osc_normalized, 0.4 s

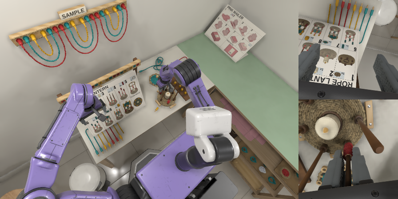R 463 -327 93, 0 0 -100, 6 100 0, 17. L 451 165 366, 0 0 -100, 0 100 0, 94. Base. Camera 121 182 1096, 30 -34 -89, -62 -78 9

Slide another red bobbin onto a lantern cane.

[0.000, 0.000, 0.000, 0.000, 0.000, 0.000, 0.31, 0.000, 0.000, 0.000, 0.000, 0.000, 0.000, -1.00, 0.000, 0.000, 0.000]
